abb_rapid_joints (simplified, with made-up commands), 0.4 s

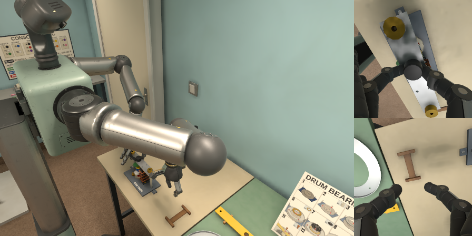R joints 93 67 -120 134 -69 -18 72, 328 -300 189, -1 0 -100, 14 99 0, 34, tips 0 -27 145, 23 102 129, 0 25 147, -23 102 129. L joints 85 7 -116 114 -68 -15 -9, 336 7 145, 0 1 -100, 91 -41 0, 23, tips 0 21 144, 23 -87 141, 0 -19 146, -23 -83 143. Torso joints 945. Base. Camera -56 -811 939, 53 66 -53, 78 -62 0
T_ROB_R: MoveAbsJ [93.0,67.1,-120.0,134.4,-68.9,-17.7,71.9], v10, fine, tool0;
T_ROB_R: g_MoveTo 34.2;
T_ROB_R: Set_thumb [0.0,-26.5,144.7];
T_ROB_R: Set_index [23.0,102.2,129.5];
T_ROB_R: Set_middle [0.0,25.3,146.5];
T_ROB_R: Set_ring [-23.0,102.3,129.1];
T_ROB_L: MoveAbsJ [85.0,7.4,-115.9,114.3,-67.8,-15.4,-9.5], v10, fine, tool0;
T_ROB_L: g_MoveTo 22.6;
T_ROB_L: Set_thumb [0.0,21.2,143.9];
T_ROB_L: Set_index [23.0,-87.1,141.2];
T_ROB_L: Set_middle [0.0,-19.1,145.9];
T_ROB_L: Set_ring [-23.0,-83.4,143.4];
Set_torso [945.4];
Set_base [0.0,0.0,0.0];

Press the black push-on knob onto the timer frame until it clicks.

T_ROB_R: MoveAbsJ [92.9,67.1,-120.1,134.4,-68.8,-17.8,71.9], v10, fine, tool0;
T_ROB_R: g_MoveTo 34.4;
T_ROB_R: Set_thumb [0.0,-27.0,144.8];
T_ROB_R: Set_index [23.0,102.5,129.9];
T_ROB_R: Set_middle [0.0,24.9,146.5];
T_ROB_R: Set_ring [-23.0,102.3,129.0];
T_ROB_L: MoveAbsJ [85.3,7.5,-115.6,114.8,-68.0,-15.2,-9.1], v10, fine, tool0;
T_ROB_L: g_MoveTo 9.5;
T_ROB_L: Set_thumb [0.0,18.3,143.0];
T_ROB_L: Set_index [23.0,-87.0,141.3];
T_ROB_L: Set_middle [0.0,-13.6,145.0];
T_ROB_L: Set_ring [-23.0,-84.9,142.9];
Set_base [0.2,0.1,0.0];
